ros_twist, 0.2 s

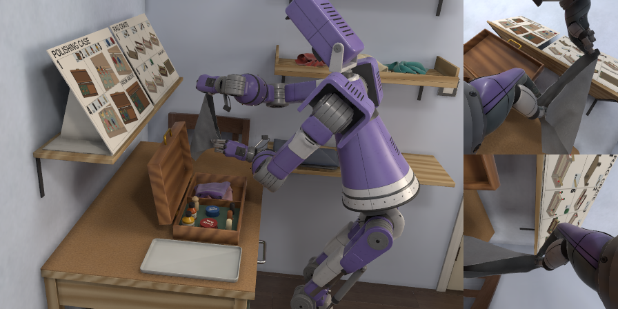R 598 -91 348, 37 -81 -46, 93 28 26, 0, tips 16 40 124, 17 53 125, 7 45 63, -10 43 56. L 542 -77 149, 96 -26 -8, -27 -87 -41, 7, tips 15 -31 125, 15 -63 126, 7 -43 74, -10 -40 66. Base. Camera -147 1474 826, 34 -85 -39, -92 -39 5

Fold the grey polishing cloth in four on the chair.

right_twist: {linear: {x: 0.000, y: 0.000, z: 0.000}, angular: {x: 0.00, y: 0.00, z: 0.00}}
right_gripper: {position: 0.000}
right_thumb: {thumb_x: 0.000, thumb_y: 0.000, thumb_z: 0.000}
right_index: {index_x: 0.000, index_y: 0.000, index_z: 0.000}
right_middle: {middle_x: 0.000, middle_y: 0.000, middle_z: 0.000}
right_ring: {ring_x: 0.000, ring_y: 0.000, ring_z: 0.000}
left_twist: {linear: {x: -0.009, y: 0.007, z: -0.005}, angular: {x: 0.00, y: 0.00, z: 0.00}}
left_gripper: {position: 0.006}
left_thumb: {thumb_x: 0.000, thumb_y: -0.006, thumb_z: 0.000}
left_index: {index_x: 0.002, index_y: 0.006, index_z: 0.000}
left_middle: {middle_x: 0.000, middle_y: 0.000, middle_z: 0.000}
left_ring: {ring_x: 0.000, ring_y: 0.000, ring_z: 0.000}
cmd_vel: {linear: {x: 0.000, y: 0.000}, angular: {z: 0.00}}
